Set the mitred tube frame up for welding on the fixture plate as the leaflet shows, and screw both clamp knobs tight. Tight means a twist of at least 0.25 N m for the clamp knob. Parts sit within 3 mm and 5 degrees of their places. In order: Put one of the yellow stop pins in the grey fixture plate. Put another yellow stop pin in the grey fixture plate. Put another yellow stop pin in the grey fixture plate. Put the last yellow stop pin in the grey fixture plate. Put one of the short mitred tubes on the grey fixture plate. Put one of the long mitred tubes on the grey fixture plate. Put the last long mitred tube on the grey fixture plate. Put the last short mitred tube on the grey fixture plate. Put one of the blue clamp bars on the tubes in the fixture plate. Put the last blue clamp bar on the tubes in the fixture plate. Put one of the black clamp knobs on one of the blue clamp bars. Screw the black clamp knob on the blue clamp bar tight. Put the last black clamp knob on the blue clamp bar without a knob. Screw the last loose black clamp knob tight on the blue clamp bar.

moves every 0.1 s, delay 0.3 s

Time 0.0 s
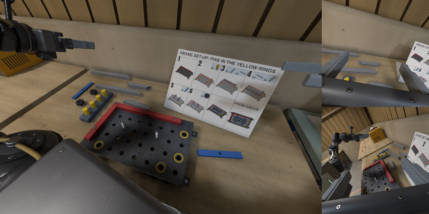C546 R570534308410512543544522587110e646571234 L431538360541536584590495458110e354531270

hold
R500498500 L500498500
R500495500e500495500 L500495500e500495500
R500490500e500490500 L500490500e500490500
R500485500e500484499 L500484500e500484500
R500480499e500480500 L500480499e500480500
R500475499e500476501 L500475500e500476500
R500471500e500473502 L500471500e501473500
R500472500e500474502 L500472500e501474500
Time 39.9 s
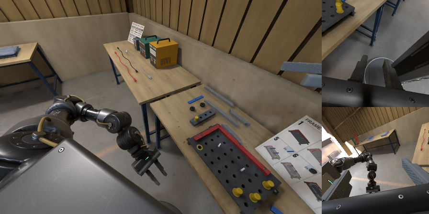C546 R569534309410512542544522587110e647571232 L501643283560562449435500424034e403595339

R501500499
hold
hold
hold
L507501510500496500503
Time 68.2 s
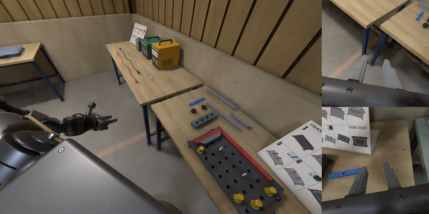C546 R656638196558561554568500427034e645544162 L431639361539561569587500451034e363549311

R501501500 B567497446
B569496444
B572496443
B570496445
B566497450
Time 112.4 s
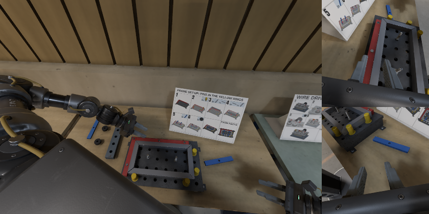C546 R603654281435559548559500581040e642599188 L478643339576564498497500400034e374564326

R480507532500479500500e494482577 L470497515501480499500
R481507532500479500500e490474580 L470497515501480500500
R482506529499481500500e486467574 L472497513500481500500
R484505526500483500500e484461569 L475497512500483499500
R487508523500484499500e477463566 L476497511501484499500
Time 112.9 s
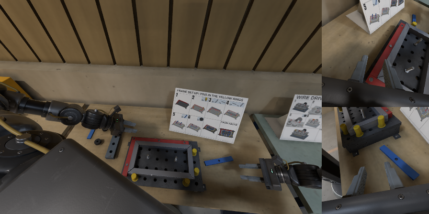C546 R592658297421558521526500597040e639599224 L463642347573563525532500405034e365559315

R486514524500483499500e461472569 L473498512501483500500
R487519524499483499500e448486566 L471497513500481500500
R490522519499487499500e449502549 L469497514500480499500
R494522511500492499500e463513526 L469497513501480499500e495497489
R497515503 L469496513501480500500e495498489
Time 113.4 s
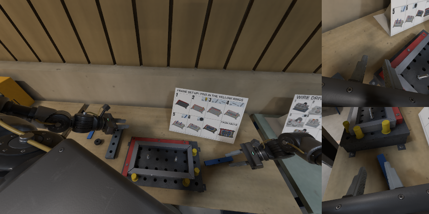C546 R584662311418558497496500600040e628583259 L450640353563563546559500419034e361555308

R499507498500499500500 L472495511501481500500
L479497508501486500500
L486499505500491500500
L493500504500496500500
hold
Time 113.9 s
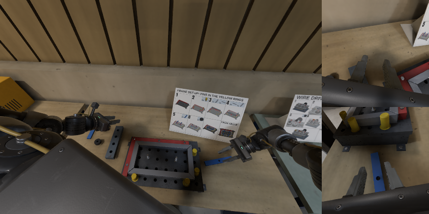C546 R581669317420558485482500598040e613585273 L435639360545562565583500444034e359552303

hold
hold
hold
hold
L501500500
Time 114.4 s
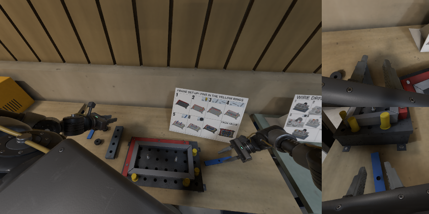C546 R581669316420558485482500598040e613585273 L431639361539562568587500450034e358552302

R500500500
hold
hold
R501508500
R501516499e492513500
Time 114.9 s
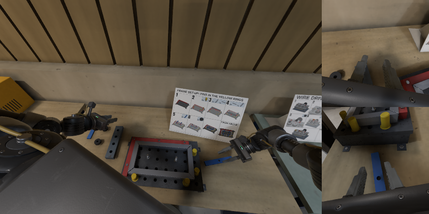C546 R581669316420558485482500598040e613585273 L431639361539562568587500450034e358552302

R500521499e490517499
R500519500e491516498
R500518500e490517498
R500516500e492516497
R500510500e494511498
Re498505499
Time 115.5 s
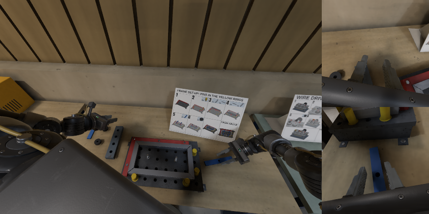C546 R581676316420558485482500598040e609591273 L431639361539562568587500450034e359552302

hold
hold
hold
R500500500500500500460
hold
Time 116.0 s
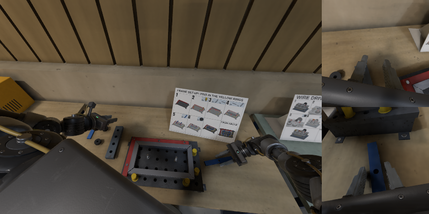C546 R581680316420558485482500598040e606595272 L431639361539562568587500450034e359552302

hold
hold
hold
hold
hold
hold
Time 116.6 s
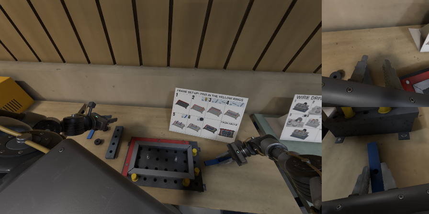C546 R581680316420558485482500598025e606595272 L431639361539562568587500450034e358552302

R500487500
R500472500
R501457501
R500451499500501500500
R497447500500502500500
R493447500500505500500
R485456501500510500500 L500500500
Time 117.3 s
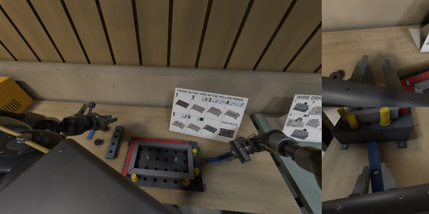C546 R581670316420558486482500598025e614585272 L431639361539562568587500450034e358552302

R479466501501514500500
R474480501501517499500
R473489502501519499500
R473495502500520499500
R474496503500520499500
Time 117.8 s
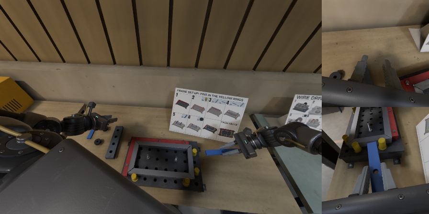C546 R575649317420560498498499600025e630569262 L431639361539562568587500450034e359552302

R475496503500520499500
R476497503500520499500
R476497503499520500500
R476498502499520500500
R476498501498520500500
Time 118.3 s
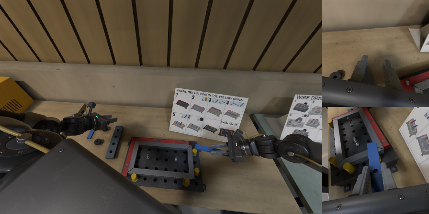C546 R562647318426562525531499595025e638574249 L431639361539562568587500450034e358552302

R476498500498520499500
R476497500498520499500
R476498499499519499500
R477498499499519500500
R478499498499519500500
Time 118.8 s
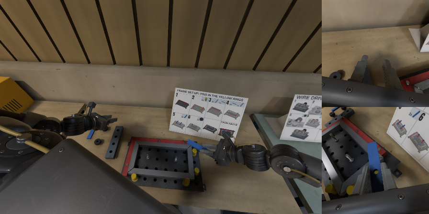C546 R550647319440565547562500579025e637581247 L431639361539562568587500450034e358552302

R478498498500520500500
R478499497500520499500
R478500497501520499500
R479501497502519500500
R479502496502519500500
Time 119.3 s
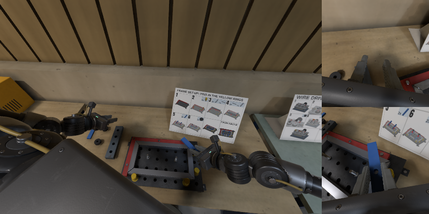C546 R539646318459566563585501553025e630590253 L431639361539562568587500450034e358552302

R479501496503519500500
R479501495504519500500
R480504494503519500500
R481506495504519500500
R482510494504518501500
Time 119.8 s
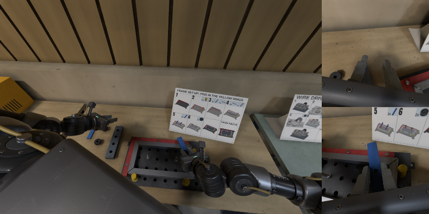C546 R528647317483563575597500522025e615601262 L431639361539562568587500450034e358552302

R487514496504514500500
R492519497502508500500
R497514498
R500505499
hold
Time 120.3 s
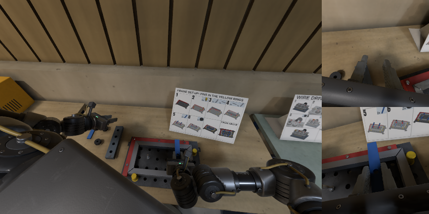C546 R520653314506558581600500493025e593605274 L432639361539562568587500450034e359552302

hold
hold
R500502500
R500506500500501500500
R501509500
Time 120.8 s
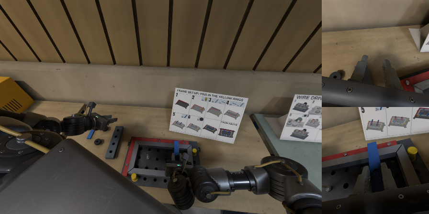C546 R520654314506558581600500492025e591604275 L431639361539562568587500450034e359552302

R501511500
R500511500
R500510499
R500506499
hold
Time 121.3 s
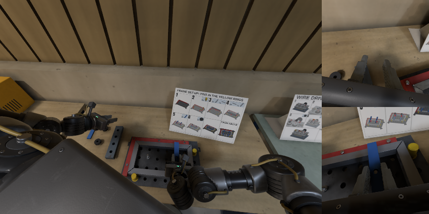C546 R520659314507558581600500492025e589603277 L431639361539562568587500450034e359552302

hold
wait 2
R500500499
hold
R499500499
hold
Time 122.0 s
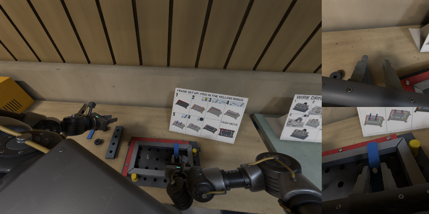C546 R520661314507558581600500492025e588602277 L431639361539562568587500450034e359552302

hold
hold
R501501500500500500514
R501501500500500500509
hold
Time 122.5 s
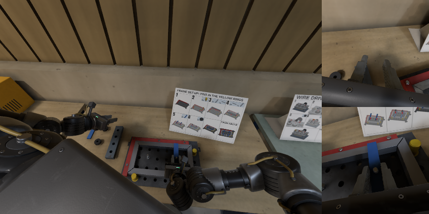C546 R520661314507558581600500492025e588602278 L431639361539562568587500450034e359552302

hold
hold
hold
hold
hold
R500484499
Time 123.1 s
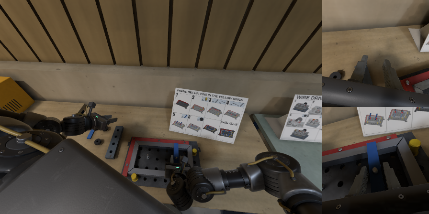C546 R520661314507558581600500492034e588602278 L431639361539562568587500450034e359552302

R502469500e515508488
R515460502500501500500e527509482
R530463505500502500500e535504479
R546477507500503500500e543495479
R556491510500504500500e547483481
R563501511500505500500
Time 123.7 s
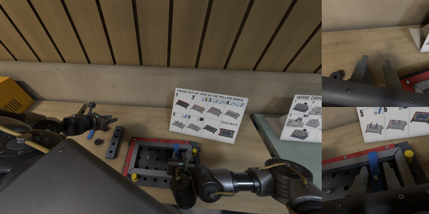C546 R525648315508559581600500491034e598606271 L431639361539562568587500450034e359552302

R562503511500505500500
R562503510500505500500
R562503510500505500500
R562503508499505500500
R562502506499505500500
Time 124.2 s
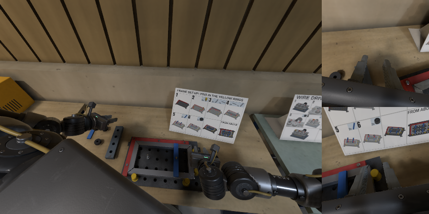C546 R554647320514559580599500483034e620594262 L431639361539562568587500450034e358552302

R561503499499505500500
R562501494500505500500e524453487
R560501486499505500500e529477466
R558500478499505500500e533498447
R555498469500505500500e533511432
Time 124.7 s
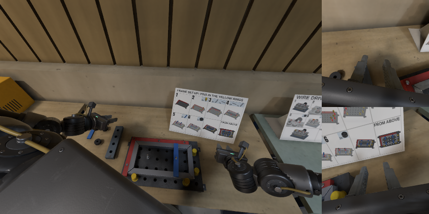C546 R581648322520559578597500475034e632576258 L431639361539562568587500450034e358552302

R550497463500505500500e528517425
R545496457500505500500e522519418
R539494453500505500500e515514420
R534493449500504500500
R531493447500504500500
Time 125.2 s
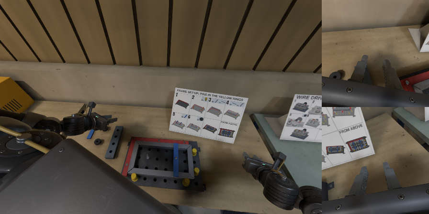C546 R608647309526560575594500467034e646573232 L431638361539562568587500450034e358552302

R529494447500504500500
R529494445500504500500e496491431
R529494445500504500500
R528493445500503500500
R527493446500503500500
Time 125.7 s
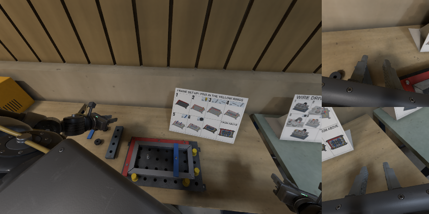C546 R625644283531561573592500460034e651575196 L431639361539562568587500450034e358552302

R528494445499504500500
R528495445499504500500
R527494446500504500500
R524495453500503500500
R519496463500503500500
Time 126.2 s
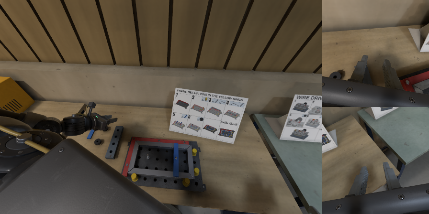C546 R641641253536562570589500454034e643561158 L431639361539562568587500450034e358552302

R511497479
hold
R501500500
hold
hold
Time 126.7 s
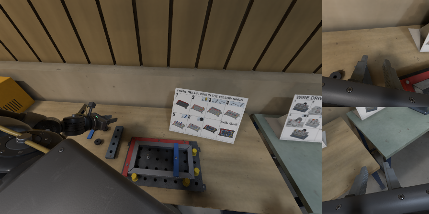C546 R648639238539561569587500451034e636552146 L431639361539562568587500450034e359552303

hold
hold
R500500501
hold
hold
hold
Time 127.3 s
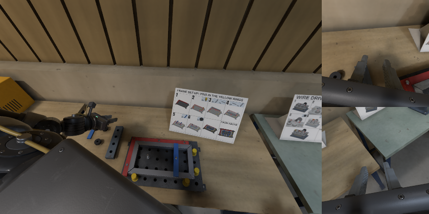C546 R649639238539561569587500451034e636552145 L431639361539562568587500450034e359552303

B499500501
B491500510
B476499527
R499498499 L498499497 B460498549
L494498494501499500500 B450496566
B446496569
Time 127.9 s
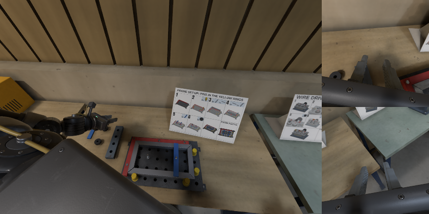C546 R648639237539562568587500451034e635552145 L431639361539562568587500450034e358552302

R499499499 B449496565
B459497552
B475497534
R503503502 L505501504
R502502501e497502495 L504501504
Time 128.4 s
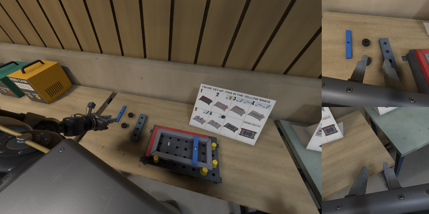C546 R649638238539561569587500451034e637553146 L432639361539561569587500451034e360552304

Re497501496
hold
hold
R499499499
hold
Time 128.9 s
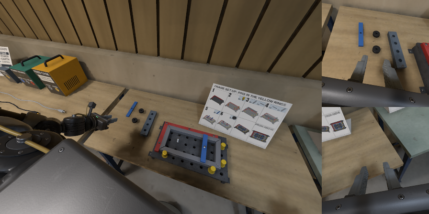C546 R649639237539561569587500451034e635553144 L431639361539562569587500451034e358552302

hold
L500501501
hold
hold
L502504513500498500506 B500500500
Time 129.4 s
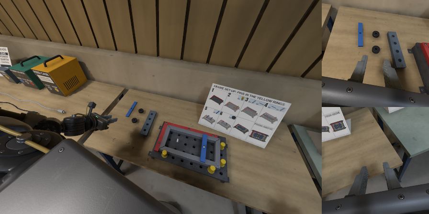C546 R649639238539561569587500451034e635553145 L431639361538561569587500451034e359552303

L504510528501497500500
L507516544501495499500
L507520551501494499500
L508520555501493499500
L507520554501494500500
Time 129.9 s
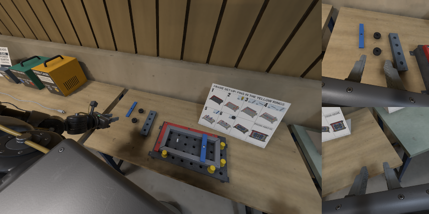C546 R649639238539561569587500451034e635553145 L432641368537561570588501453040e362556310

L507519553502494500500
L507520554502493500500
L507521553501493500500
L507521554501493500500e534517532
L506525550501494500500
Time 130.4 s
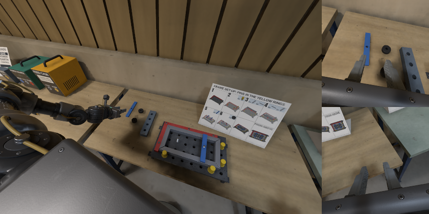C546 R649639238539561569587500451034e635553145 L436651395530559575593500463040e374567326

L506528545502494500500
L504530530501496500500
L502525516
L500515505500499500500
hold
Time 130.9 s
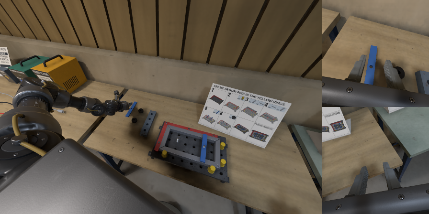C546 R649639238539561569587500451034e635553144 L439662418523557579596500472040e387575337

hold
hold
hold
L500509500
L501517499
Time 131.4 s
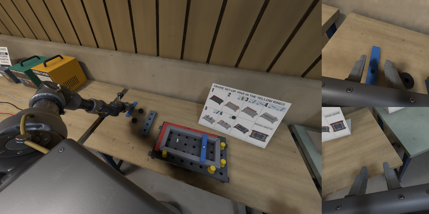C546 R649639238539561569587500451034e635553145 L440669422522557580597500474040e393580340

L502522498
L501520500
L500519500
L500516500
L500510499
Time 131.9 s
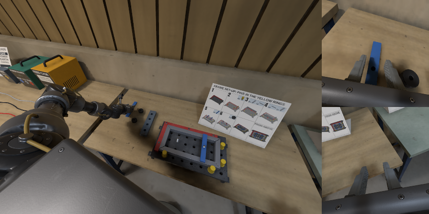C546 R649639238539561569587500451034e635553145 L440675422522557580597500474040e396584340

hold
hold
hold
L500500500500501501460
hold
L500500500500500500500
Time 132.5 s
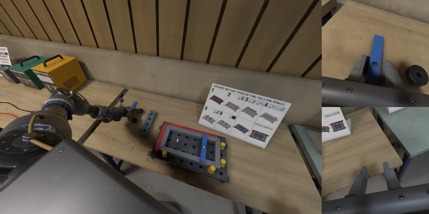C546 R649639238539561569587500451034e635553145 L440680422521557580597500474040e399589341

hold
hold
hold
L500485500
L500470500
L502454500
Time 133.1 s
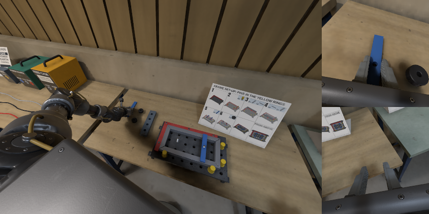C546 R649639238539561569587500451034e635553145 L440680422522557580596500474025e399589341

L506449497
L515447494e482468497
L523451490
L535461484500501500500
L545471479
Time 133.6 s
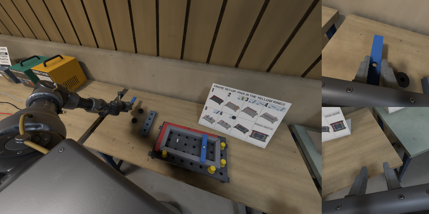C546 R649639238539561569587500451034e635553145 L442661420521557579597500474025e390576339

L552483475
L554492473501501499500
L554498469e526509515
L552499466500501500500
L550499464500501500500
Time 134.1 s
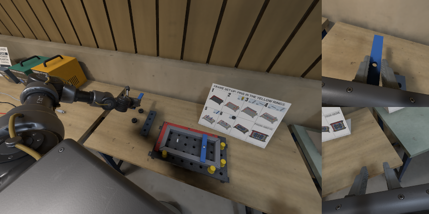C546 R649639238539561569587500451034e635553145 L464649410522557579596500473025e393573342

L548500461500502500500
L545499459
L543498457
L542500454500501500500
L541500452
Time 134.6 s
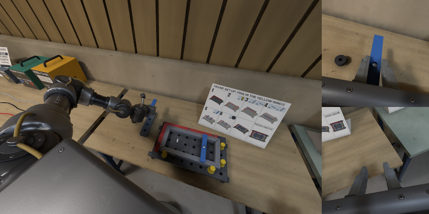C546 R649639238539561569587500451034e635553145 L486649394524557579596500471025e405578347

L538499452
L536499450500501500500
L535499449
L534500449
L533503450
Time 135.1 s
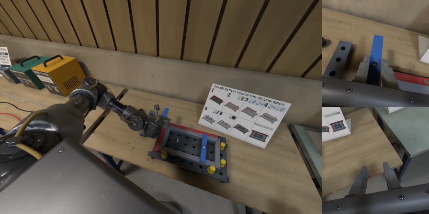C546 R649639238539561569587500451034e635553145 L508649368524557578595500470025e430585354

L531506453500501499500
L524512463
L516515475
L507512488
hold
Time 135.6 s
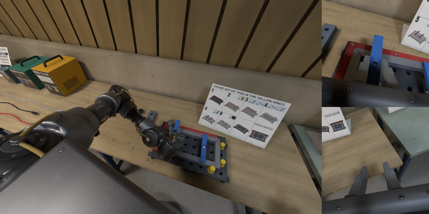C546 R649639238539561569587500451034e635553145 L522651346526557578595500469025e450593352

hold
hold
hold
L500502499
L499505499501501500500
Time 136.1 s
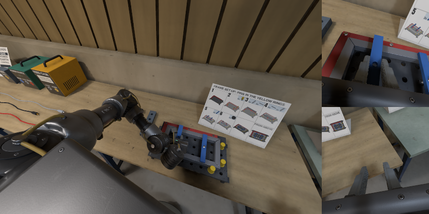C546 R649639238539561569587500451034e635553145 L525655342526557578595500469025e458597349

L499509499
L499510500
L499512500
L499512500
L500508499
